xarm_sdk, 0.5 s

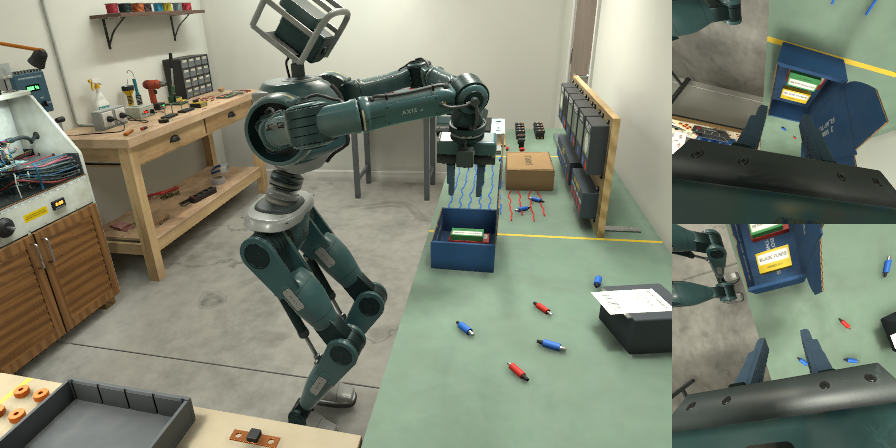R 513 -347 249, -2 23 -97, 100 -1 -3, 44. L 460 17 208, -2 -55 -83, 100 0 -3, 44. Base. Camera 572 -1365 607, -30 87 -39, 95 29 -8
right.set_servo_cartesian([512.7, -347.3, 249.3, -178.4, -13.5, 89.3])
right.set_gripper_position(340)
left.set_servo_cartesian([459.7, 16.5, 207.8, -178.2, 33.4, 91.0])
left.set_gripper_position(340)
base.move(0.0, 0.0, 0.0)

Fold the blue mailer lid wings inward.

right.set_servo_cartesian([513.1, -347.9, 248.8, -178.4, -13.5, 89.3])
left.set_servo_cartesian([460.0, 15.9, 207.6, -178.2, 33.3, 91.0])
base.move(-15.4, 57.1, -0.8)
